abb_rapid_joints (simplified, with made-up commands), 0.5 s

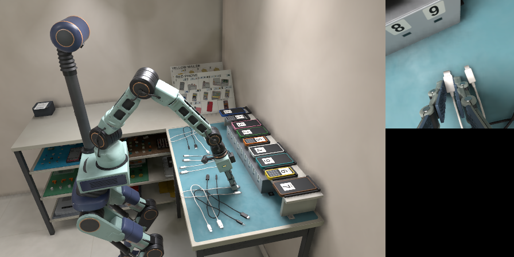R joints 40 37 21 106 -22 21 5, 565 -209 24, 33 -6 -94, -20 -98 0, 16. Torso joints 291. Base. Camera 191 -1113 871, 18 85 -49, 97 -23 -4
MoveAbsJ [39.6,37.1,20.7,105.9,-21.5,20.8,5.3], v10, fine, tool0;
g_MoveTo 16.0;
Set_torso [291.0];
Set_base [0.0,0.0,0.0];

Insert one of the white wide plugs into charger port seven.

MoveAbsJ [42.0,33.2,24.6,104.9,-19.2,26.1,2.4], v100, fine, tool0;
g_MoveTo 0.5;
